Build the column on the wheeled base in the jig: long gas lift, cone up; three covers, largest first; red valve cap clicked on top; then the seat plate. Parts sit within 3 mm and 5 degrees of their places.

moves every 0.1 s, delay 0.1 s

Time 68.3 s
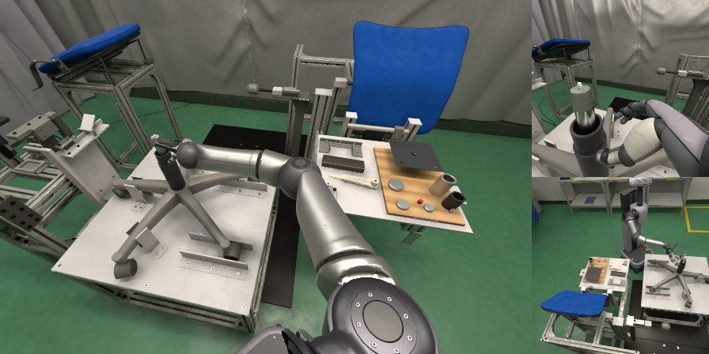C548 R430621383430569519526499597058t513503605i520574606m505574605r492535548e521584322 E465548

R580490519500508500500r500499505e564495499
R581491521500509501500r500499505e562496494
R581492519501509501500e560493490
R581492517501509501500e558493486
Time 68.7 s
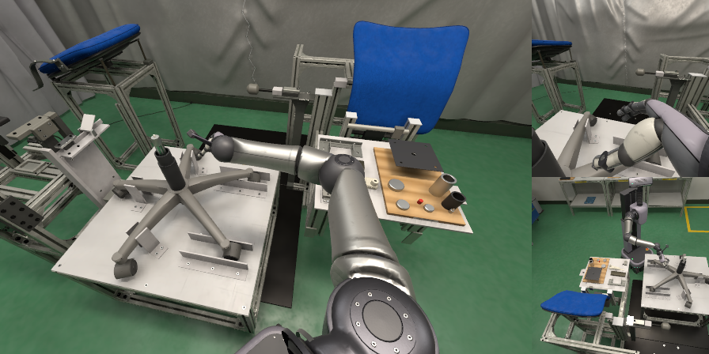C548 R452619388431568525533499594070t513498605i520580606m505580605r492534553e542583322 E465548

R582492514500510500500e556493482
R583492512500510500500
R583493509500510500500
R583493506500509500500
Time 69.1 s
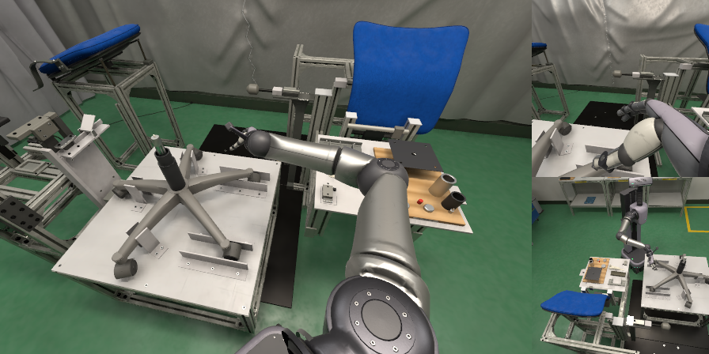C548 R483616394435568534545499589070t513497605i520580606m505580605r492534555e561581317 E465548

R584494502500509500500
R584495499500510500500
R584496495501510501500
R583496492501510501500
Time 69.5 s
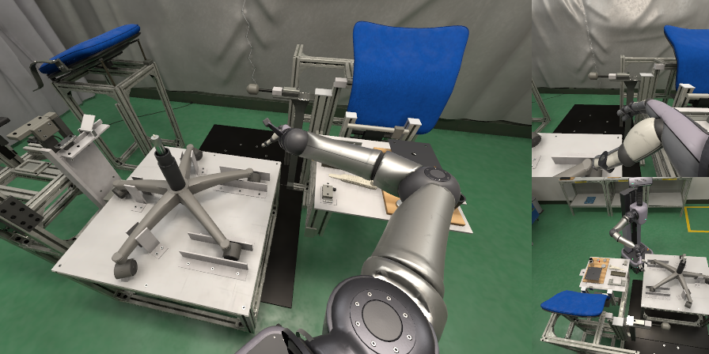C548 R511615396438567541554499584070t513497605i520580606m505580605r492534555e577577307 E465548

R583496488500509500500
R582496485500509500500
R582497482500509500500
R581498479500509501500e526488453
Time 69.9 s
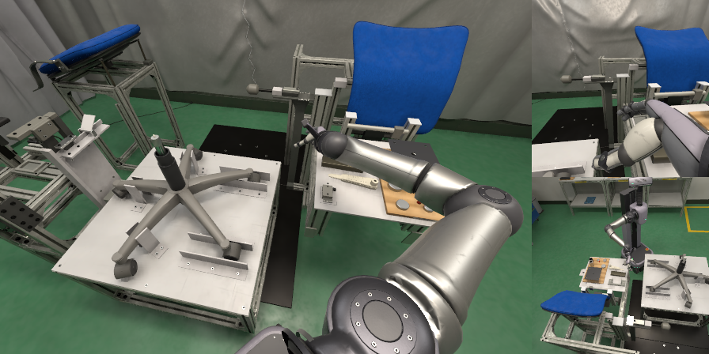C548 R538614392443567548563499578070t513497605i520580606m505580605r492534555e589574294 E465548

R580498475500509501500e523485451
R579498472500509500500
R577499468501509500500
R576500465501509500500
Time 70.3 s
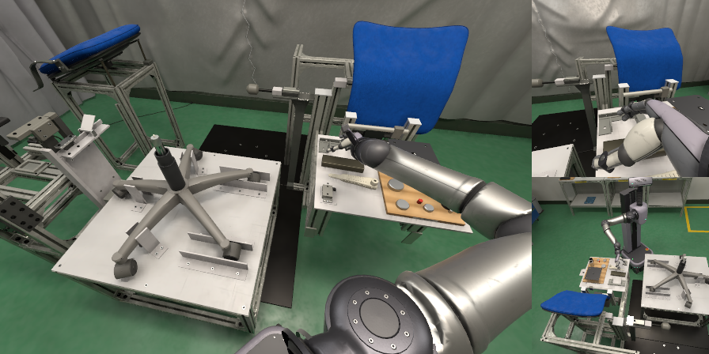C548 R565613385447566553571499571070t513497605i520580606m505580605r492534555e598569278 E465548

R575501462500509500500
R574501460500509500500
R572501458500508500500
R571501455500508500500
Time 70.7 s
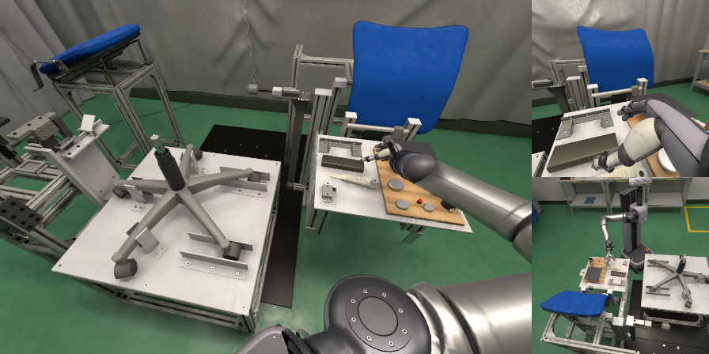C548 R587614374452566558577499564070t513497605i520580606m505580605r492534555e601565262 E465548

R569502453500508501500
R568502452500508501500
R568502451500508500500
R568502451500508500500
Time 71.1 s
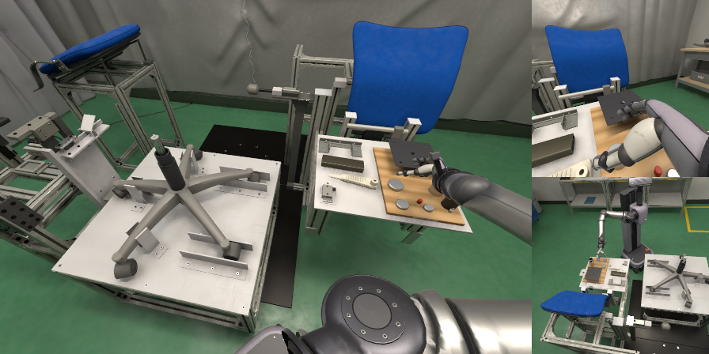C548 R610614359457565563582500557070t513497605i520580606m505580605r492534555e600557251 E465548

R568502451500508500500
R567503452500507500500
R564506456500507500500
R558510462500506500500
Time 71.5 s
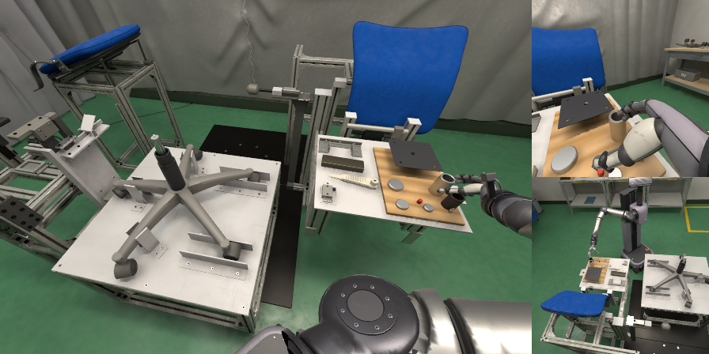C548 R636616342463565567587500549070t513497605i520580606m505580605r492534555e597550247 E465548

R546514472
R533514483
R518510492
R508505497
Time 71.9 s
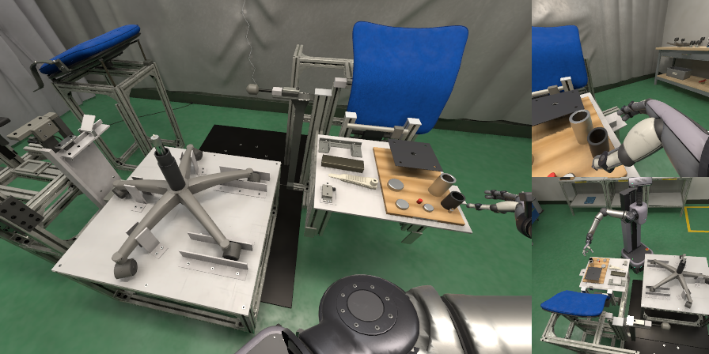C548 R651620333466564568589500545070t513497605i520580606m505580605r492534555e598552250 E465548

hold
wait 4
R498499501
R498499502
hold
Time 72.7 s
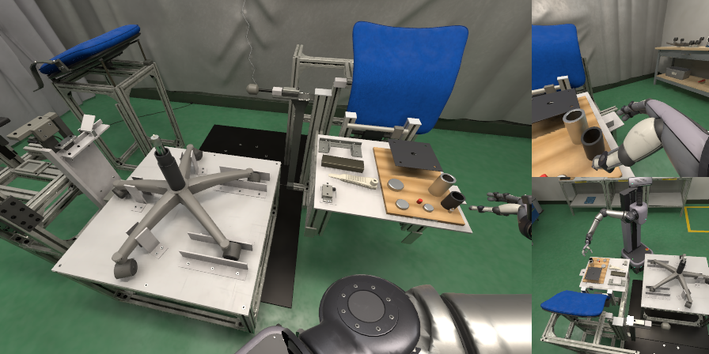C548 R653621332466565568589500545070t513497605i520580606m505580605r492534555e599554251 E465548

hold
hold
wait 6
R496505506t500505500i500496500m500495500
R493511512e503509508
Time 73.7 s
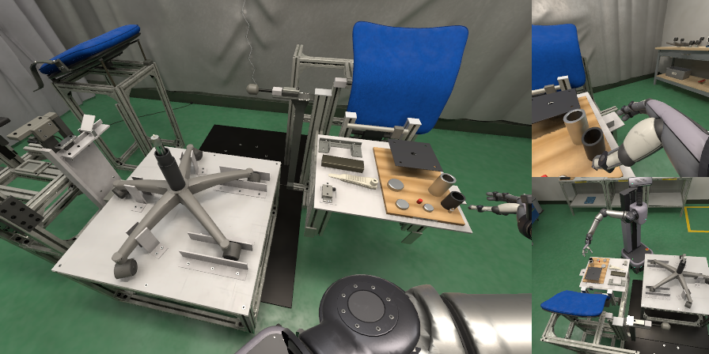C548 R653621333466565568589500545070t513498605i520580606m505580605r492534555e599554251 E465548

R489518521t500501500i500501500m499500500e504515511
R487522526t500505500i500498500m500498500e505520513
R488521525t499501500m500499500e505521513
R490517520t500505500i500498500m500497500e504518511
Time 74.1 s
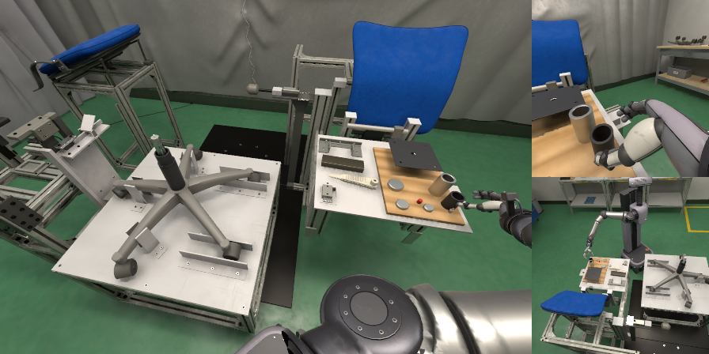C548 R650627339466564568589500545061t513503605i520577606m505576605r492534555e600558254 E465548

R493510512t500499500i500499500m500499500
R496505506t500499500m500501500
R497501502m500501500
hold
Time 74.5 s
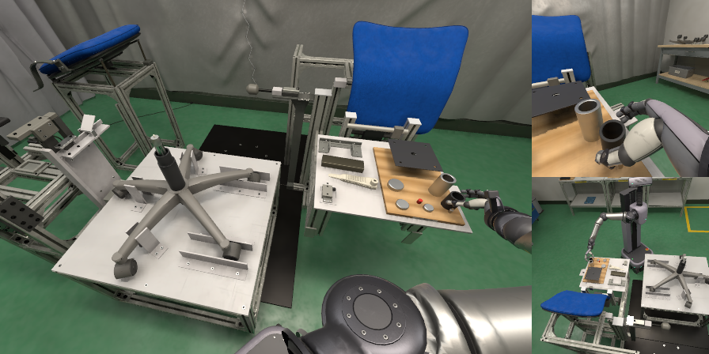C548 R648631343466565568589500545059t513503605i520575606m505576605r492534555e601562256 E465548

hold
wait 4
Rt500504500i500496500m500495500
hold
Rt500504500i500496500m500495500
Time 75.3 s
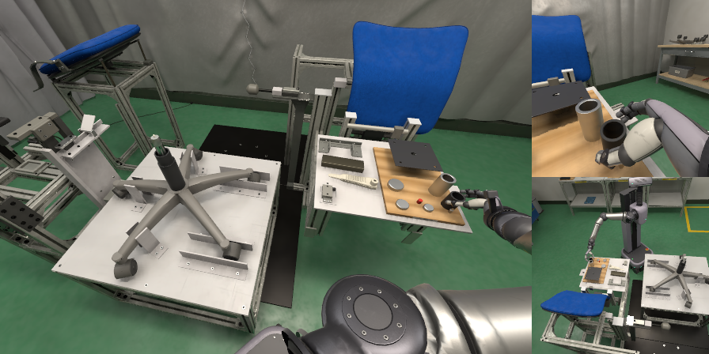C548 R648631343466565568589500545056t513505605i520573606m505573605r492534555e601562256 E465548

Rt500504500i500496500m500495500
Rt500504500i500496500m500495500
Rt500504500i500495500m500495500
Rt500504500i500495500m500495500
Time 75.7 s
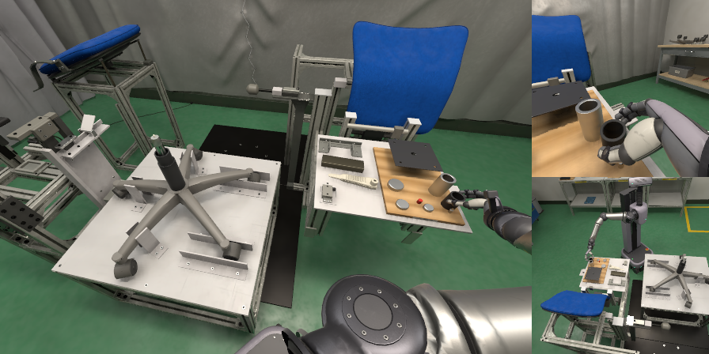C548 R648631343466565568589500545045t513510605i520568606m505567606r492534555e601562256 E465548

Rt500504500i500495500m500495500
Rt500504500i500494500m500495500
Rt500504500i500494500m500495500
Rt500499500i500494500m500500499
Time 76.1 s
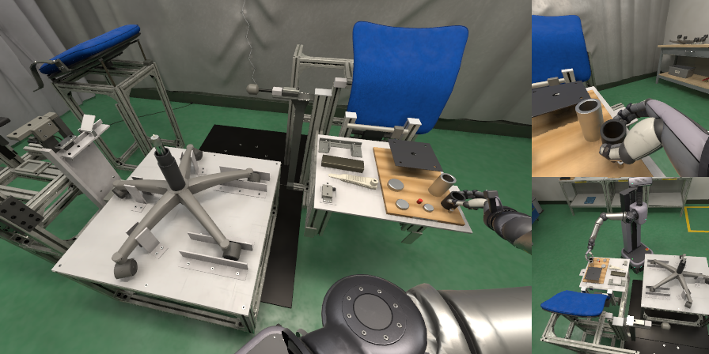C548 R648631343466565568589500545036t513513605i520562606m505562606r492534555e601562256 E465548

Rt500502499i500499499m500498499
Rt500508499i500498499m500497499
Rt500513498i499497499m500494499r500500498
Rt501513498i499495499
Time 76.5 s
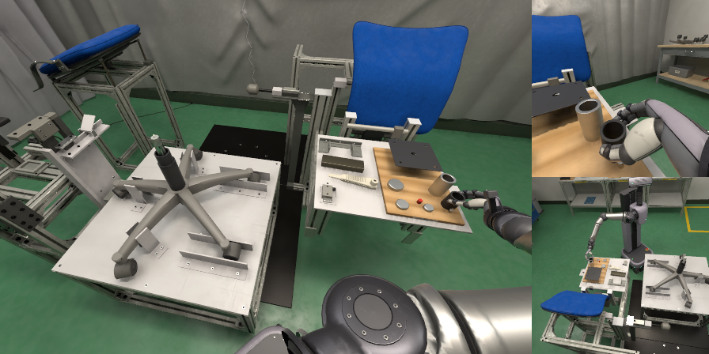C548 R648631343466565568589500545035t513513604i520560605m505561605r492534555e601562256 E465548

Ri499494499m500493498r500500497
R499494500
R499485500r500500498
R499470500r500500498
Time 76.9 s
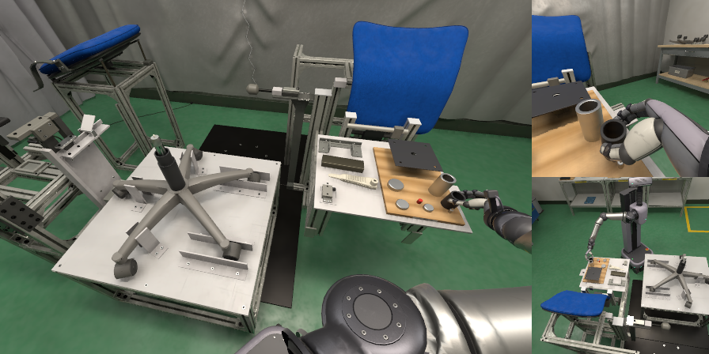C548 R648630343466565568589500545034t513514604i520560605m505561605r492534552e601562256 E465548

R499453500
R495439502r500500498
R488431507500499500500
R475432515501497500500r500501498
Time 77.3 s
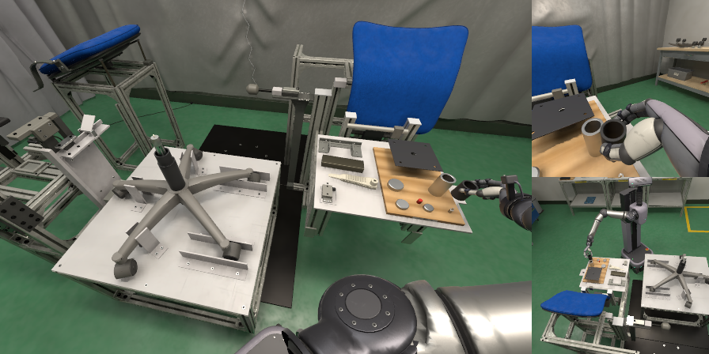C548 R647615343466565568590500545034t513514604i520560605m505561605r492534550e598552256 E465548

R459439525501495500500
R443453535500493500500e477461510
R431468543500492500500e481472512
R424481547500492500500t500512498r499501499
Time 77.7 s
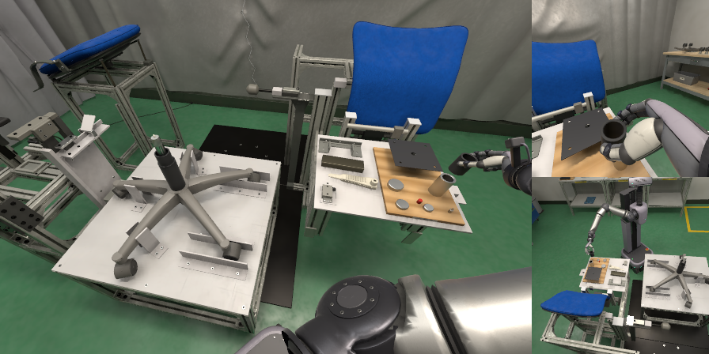C548 R634596352463564567587500549034t513514604i520560605m505561605r492535548e591536257 E465548

R421489549500491501500
R420492548500491500500
R418492548500491500500
R417493546501491500500
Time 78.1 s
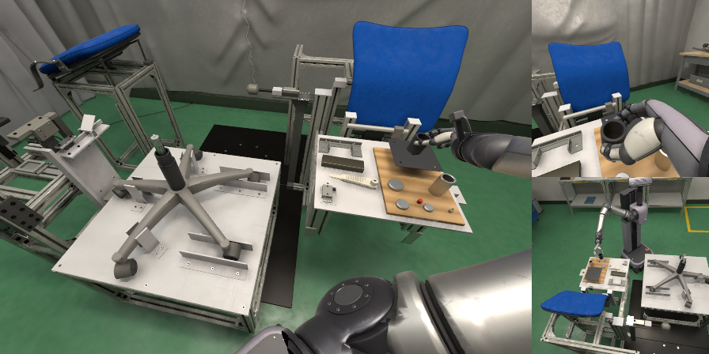C548 R612593365457565563583500556034t513514604i520560605m505561605r491536547e587532262 E465548

R416492544501490500500
R415493541501490500500
R414494538500490500500e492505535
R412494534500490500500
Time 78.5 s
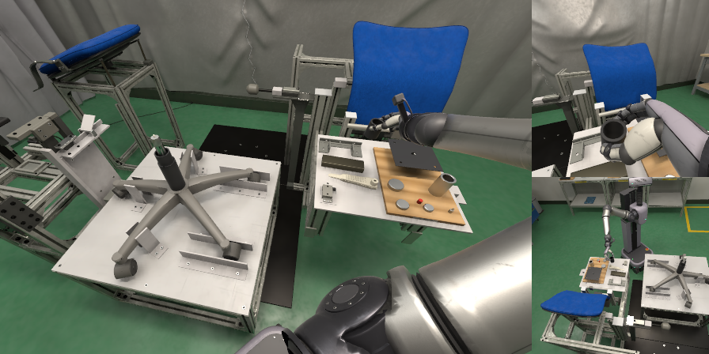C548 R581590382450564558575500566034t513514604i520560605m505561605r491536547e586532271 E465548

R411494531500490501500
R421495525500491501500
R439497517501493501500e496516526
R458497511e513535517
